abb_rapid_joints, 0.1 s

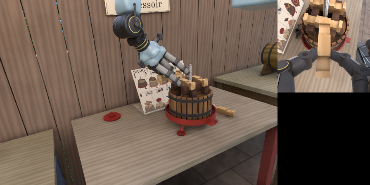R joints 6 54 15 127 108 -51 96, 469 -101 318, -21 -60 -77, -95 33 0, 21, tips 0 -23 175, 30 95 176, 0 21 177, -30 94 176. Torso joints 806. Camera 120 602 525, 55 -76 -34, -83 -55 -9
MoveAbsJ [5.9,54.4,14.9,126.6,107.8,-51.1,95.8], vmax, fine, tool0;
g_MoveTo 20.9;
Set_thumb [0.0,-23.3,174.7];
Set_index [30.3,94.7,176.2];
Set_middle [0.0,20.9,176.8];
Set_ring [-30.3,94.2,176.3];
Set_torso [805.8];

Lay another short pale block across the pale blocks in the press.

MoveAbsJ [9.6,53.3,12.8,129.5,108.8,-49.0,97.9], vmax, fine, tool0;
g_MoveTo 6.1;
Set_thumb [0.0,3.5,162.4];
Set_index [30.3,94.6,176.2];
Set_middle [0.0,-19.6,154.9];
Set_ring [-30.3,94.0,176.4];
